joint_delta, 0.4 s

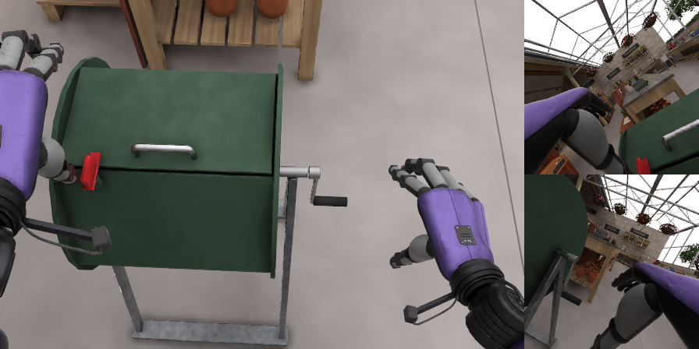R joints -34 22 11 134 -24 -50 71, 509 -603 684, 48 -10 -87, 64 -64 43, 168, tips 27 -19 216, 37 181 219, 7 183 219, -22 184 213, -49 181 180. L joints 67 9 -56 88 23 -51 33, 949 -160 1048, 47 -33 -82, -67 47 -57, 168, tips 26 19 216, 37 -182 218, 7 -183 219, -22 -184 213, -49 -181 180. Torso joints 405. Camera 387 -99 1746, 34 -30 -89, -67 -74 -1

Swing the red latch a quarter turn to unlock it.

R500500500500499501500500t500500501i500501500m500500500r500500500l501500500 L491497492512478495519500t500500500i500500500m500500500l500500500
